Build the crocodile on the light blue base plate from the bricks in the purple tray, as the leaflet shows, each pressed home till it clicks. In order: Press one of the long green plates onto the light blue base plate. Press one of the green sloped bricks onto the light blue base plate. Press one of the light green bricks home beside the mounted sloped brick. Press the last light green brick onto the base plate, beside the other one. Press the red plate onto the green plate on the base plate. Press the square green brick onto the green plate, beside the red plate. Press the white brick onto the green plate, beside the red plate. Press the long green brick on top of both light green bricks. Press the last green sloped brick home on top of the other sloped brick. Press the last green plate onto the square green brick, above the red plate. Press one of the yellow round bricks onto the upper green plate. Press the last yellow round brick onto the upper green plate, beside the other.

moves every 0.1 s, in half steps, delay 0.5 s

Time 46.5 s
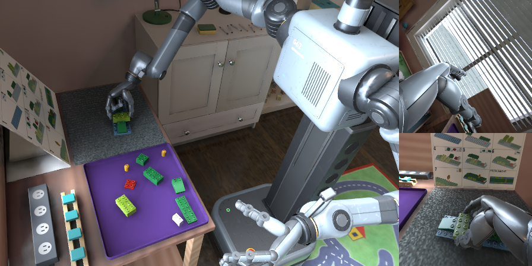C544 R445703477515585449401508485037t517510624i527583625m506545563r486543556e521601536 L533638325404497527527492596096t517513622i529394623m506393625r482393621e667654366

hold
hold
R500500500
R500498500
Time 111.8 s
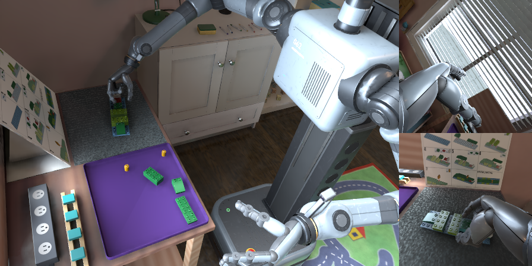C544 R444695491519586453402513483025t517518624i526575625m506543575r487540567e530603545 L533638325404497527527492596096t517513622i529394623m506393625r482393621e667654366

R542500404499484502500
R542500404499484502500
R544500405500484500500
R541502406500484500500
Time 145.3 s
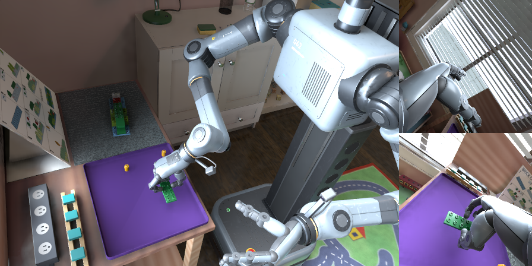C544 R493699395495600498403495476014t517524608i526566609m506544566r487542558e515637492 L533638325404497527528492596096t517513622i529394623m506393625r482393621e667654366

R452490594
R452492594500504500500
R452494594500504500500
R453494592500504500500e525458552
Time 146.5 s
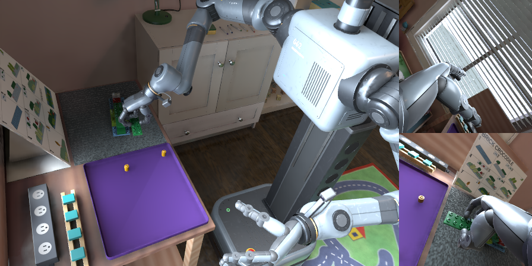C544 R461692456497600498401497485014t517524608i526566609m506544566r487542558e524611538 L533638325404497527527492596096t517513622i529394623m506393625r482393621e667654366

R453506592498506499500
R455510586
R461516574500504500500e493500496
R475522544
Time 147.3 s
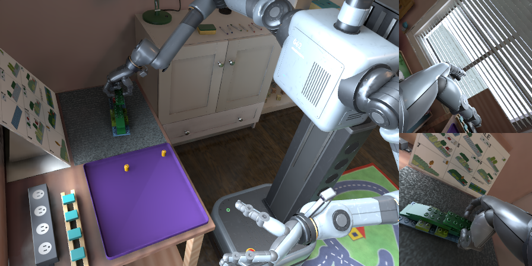C544 R439693497498600497400498491014t517524608i526566609m506544566r487542558e531603545 L533638325404497527527492596096t517513622i529394623m506393625r482393621e667654366

hold
hold
hold
R501500496496496494500
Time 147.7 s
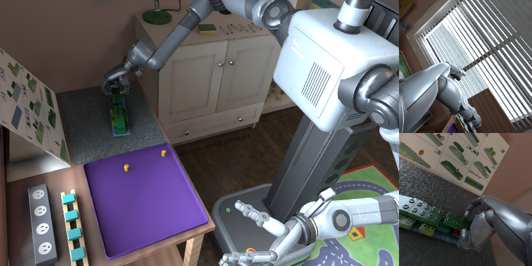C544 R436698503498600497400498492014t517524608i526566609m506544566r487542558e530605544 L533638325404497527527492596096t517513622i529394623m506393625r482393621e667654366

R502502494492492491500
R501504496494494494500
R501508498
R502508501
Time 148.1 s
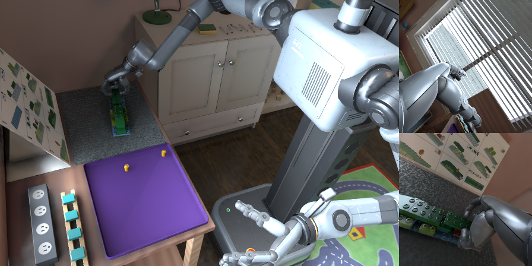C544 R436698503498600497400498492014t517525607i526566610m506544566r487542558e529605544 L533638325404497527527492596096t517513622i529394623m506393625r482393621e667654366

R500506500
R501506498
R501508496
R501510496
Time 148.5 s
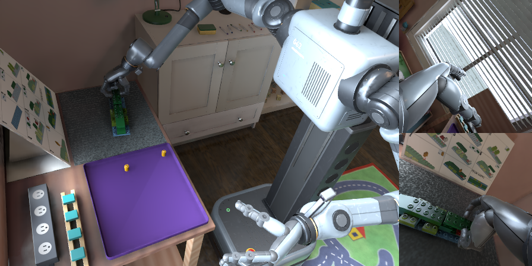C544 R436699501502600493401501488014t517525607i526566610m506544566r487542558e528604543 L533638325404497527527492596096t517513622i529394623m506393625r482393621e667654366

R501510498
hold
hold
hold
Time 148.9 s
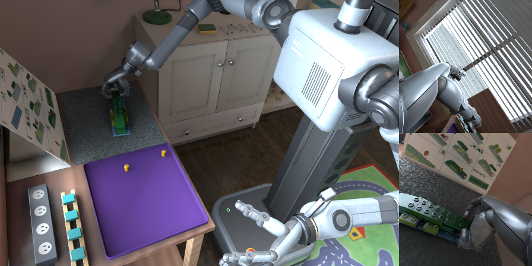C544 R436701501503600493401502488014t517525607i526566610m506544566r487542558e528605543 L533638325404497527527492596096t517513622i529394623m506393625r482393621e667654366

R500502500
R500500500499500502500
R500498500498502508500
R502500501498502512500
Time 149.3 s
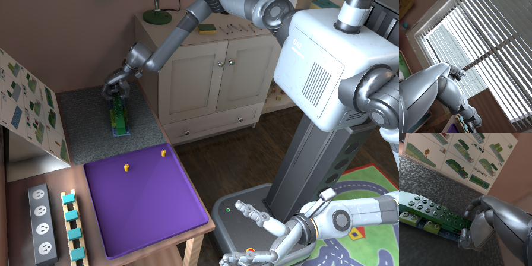C544 R436702501502600493401501488014t517524607i526566610m506544566r487542558e528606543 L533638325404497527527492596096t517513622i529394623m506393625r482393621e667654366

R502502501499502508500
R500504500
R500504500
hold
hold
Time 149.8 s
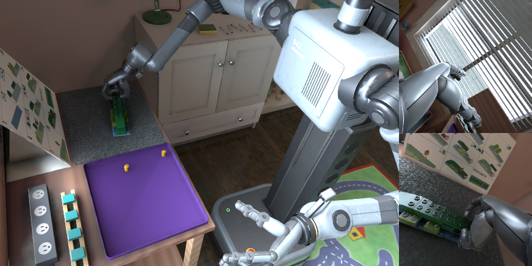C544 R436702501500600492401499489014t517525607i526566610m506544566r487542558e529607543 L533638325404497527527492596096t517513622i529394623m506393625r482393621e667654366

hold
Rt500501500i500498499
Rt499500500i500499500
Rt500499500i500501500
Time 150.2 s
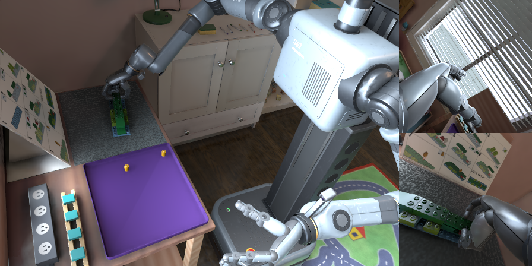C544 R436702501496600492401495490014t517525607i526566610m506544566r487542558e530609544 L533638325404497527527492596096t517513622i529394623m506393625r482393621e667654366

Rt500498500i500502500
Rt500497501i500503500
Rt500496500i500504500
Rt501495500i501507500m500500503r500499503
Rt501497500i501505499m500500506r500499505
Rm500500506r500499506
Rm500500506r500499505
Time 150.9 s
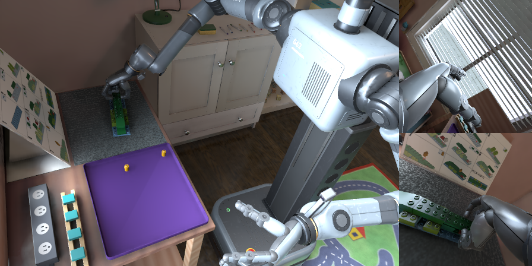C544 R437703501496600492401495490017t516523607i526568610m506544566r487542558e530609544 L533638325404497527527492596096t517513622i529394623m506393625r482393621e667654366

hold
hold
Rm500500501r500500501
hold
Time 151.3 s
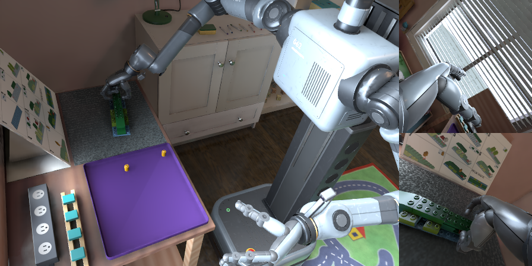C544 R437703501496600492401495490024t517519607i526574609m506544570r487541562e530609544 L533638325404497527527492596096t517513622i529394623m506393625r482393621e667654366

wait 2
R500496500
R500490500
R500484500
R500484500
R500490500
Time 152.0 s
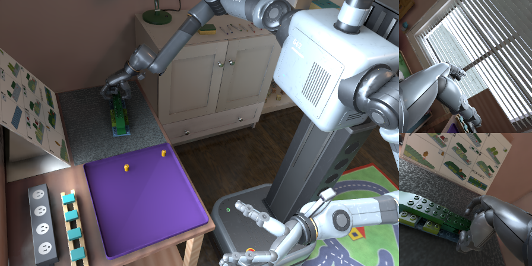C544 R436703501496600492401495490024t517519607i526574609m506544575r487540566e530609544 L533638325404497527527492596096t517513622i529394623m506393625r482393621e667654366

R500496500
R500498500
hold
hold
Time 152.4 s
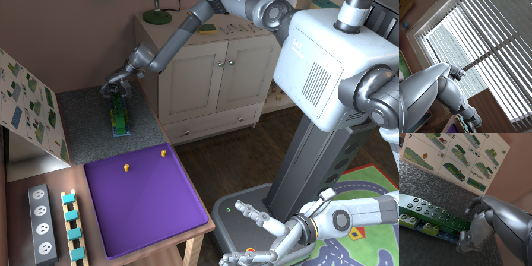C544 R436700501496600492401495490024t517519607i526574609m506544575r487540566e531608545 L533638325404497527527492596096t517513622i529394623m506393625r482393621e667654366

Rt500506500i499495500
R501500498503502499500t500511500i499489500
R501500498505502497500t500511500i499488500
R499502497505502497500t500508500i499490500
R498502499505502497500
R500502500505502497500t500503500
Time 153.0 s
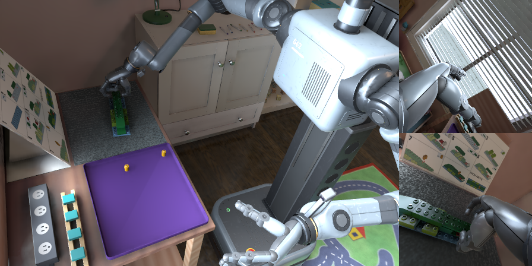C544 R436699501496600492401495490024t517519607i526574609m506544575r487540566e531606545 L533638325404497527527492596096t517513622i529394623m506393625r482393621e667654366

R500500500504502499500t500495499i500497499
R501500498504504499500t501501497i500492496m500500498r500500498
R501500498503504497500t500501500i500500501m500500501r500500501
R499500497503502497500t500502501i500502501m500500501r500500501
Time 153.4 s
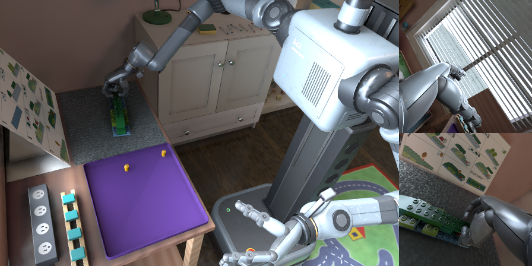C544 R436699501498600495400497491006t517530608i525561609m506544575r487540566e530606544 L533638325404497527527492596096t517513622i529394623m506393625r482393621e667654366

R500502500t499502501r500500501
R500504500
R502510501t500502500
R502516501
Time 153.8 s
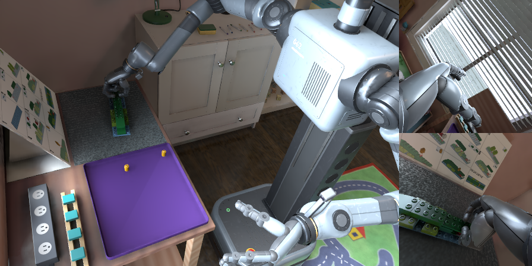C544 R436700501499600498400499493003t518530606i525555607m506544574r487540566e529607544 L533638325404497527527492596096t517513622i529394623m506393625r482393621e667654366

R501518503
R503522503i500501501e494508494
R503526503
R503530503t500499501
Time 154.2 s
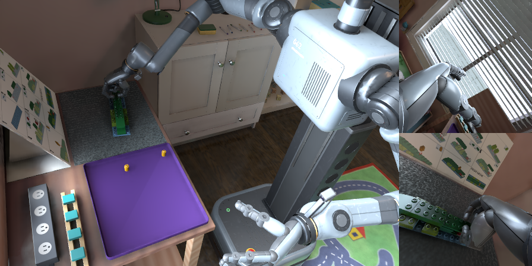C544 R436701501500600499400500494002t517533607i525559609m506544575r487540567e528607543 L533638325404497527527492596096t517513622i529394623m506393625r482393621e667654366

R505532504t501502500i500499500m500500499r500500499
R505536504t501504500i500497500m500500497r500500497
Rt501506499i500495499
Rt501507499i500495499m500500497r500500497
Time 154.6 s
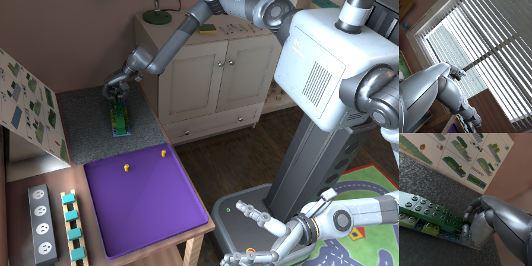C544 R436702501499600499400499494001t517534606i525558608m506544575r487540567e528608542 L534638325404497527527492596096t517513622i529394623m506393625r482393621e667654367

Rm500500497r500500497
Rt501503501i500498501m500500497r500500497
R507526504t500499503i500500503m500500497r500500497
R506506502500500500500t499497503i500502504m500500497r500500497
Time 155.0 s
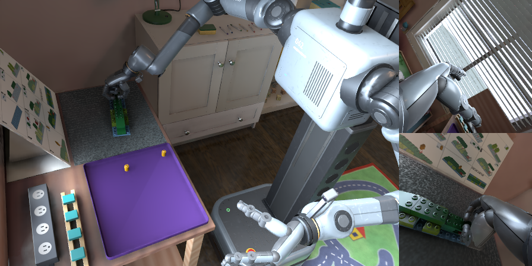C544 R436702501498600499400498494000t517535605i525557606m506544573r487540565e528609542 L534638325404497527528492596096t517513622i529394623m506393625r482393621e666654367

R503484499t499496503i500503504m500500497
R500470500t499496503m500500497r500501499
R498466499499500502500t499495502i500505502m500500506r500499506
R502478501m500500506r500499506
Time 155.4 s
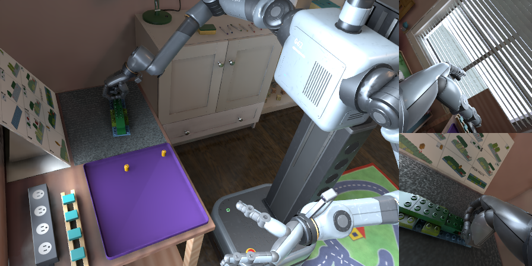C544 R436703501498600499400498494000t519541603i525553604m506544569r487540561e528609542 L534638325404497527527492596096t517513622i529394623m506393625r482393621e666654367

Rt500497501m500500506r500500506
Rm500500504r500501503
hold
R500500500i500500501r500500501 L500500500
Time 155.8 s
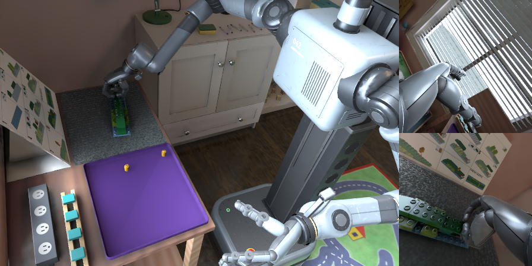C544 R436699501498600499400498494000t518537606i525556607m506544566r487541559e529606543 L533638325404497527527492596096t517513622i529394623m506393625r482393621e667654367

Rt499495506i500507508
Rt500485513i502522516
Rt499467515i503537514
Rt501464510i503534507
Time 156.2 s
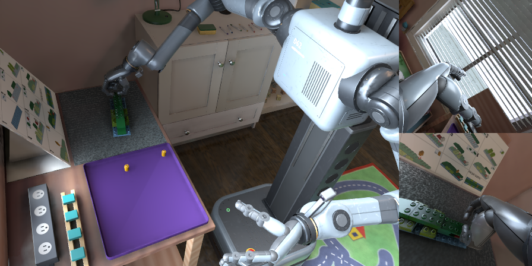C544 R436697501498600498400497494001t517534607i525559609m506544574r487540566e529605544 L533638325404497527527492596096t517513622i529394623m506393625r482393621e667654367

Rt500471502i502524499
Rt501483498
Rt500492498
hold
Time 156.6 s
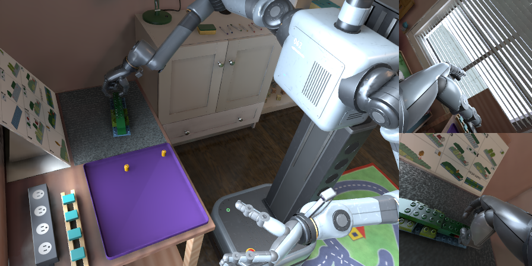C544 R436697501498600498400497494018t517524617i526574622m506544575r487540567e529605544 L533638325404497527527492596096t517513622i529394623m506393625r482393621e667654367

Rt500507501i500498500
R504492495498504499500t500511502i499493501
R510482489494508498500t500511501i499490500
R520478479492512498500t499511500i499492499
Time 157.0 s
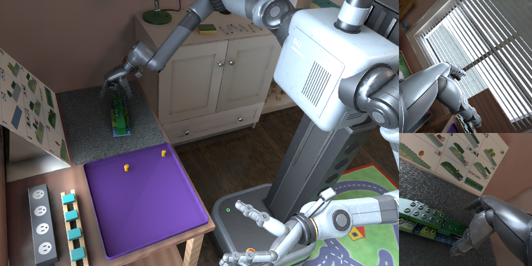C544 R436697501498600498400497494069t517488622i529603624m506544575r487540567e529605544 L533638325404497527527492596096t517513622i529394623m506393625r482393621e667654367

R530480468490514497500t500511500
R538482454489514496500t500512500i500494499
R546482444489514496500t500513500i499490500
R551486441489516496500t500512500i499489500
R552490439489516496500t500509500i499489500
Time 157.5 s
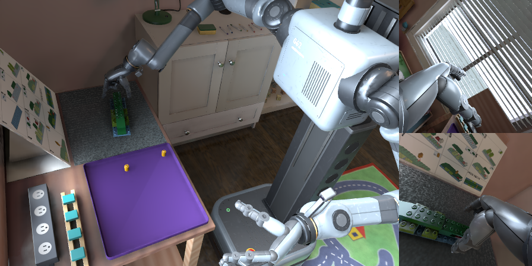C544 R437695499498600496400498497055t517497624i528595627m506544575r487540567e530604545 L533638325404497527527492596096t517513622i529394623m506393625r482393621e667654367

R552492437489514496500t500507500i499488500
R552496437489514496500t500506500i499489500
R552498439490514499500t500506500i500494500e497512497
R552500439490514499500t500503500i500497500e494516494
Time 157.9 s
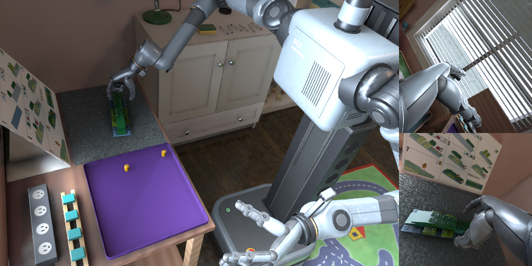C544 R445691490500599488400501508037t517511624i527585625m506544575r487540567e532602546 L533638325404497527527492596096t517513622i529394623m506393625r482393621e667654367

R552502439488516498500t500500499i500497500e492524491
R554504440488516498500t500505499i499493498m500500499r500500499e491528489
R554506438488514498500t500501500i500499500m500501500r500500501
R552508439488514498500i500502500r500500501
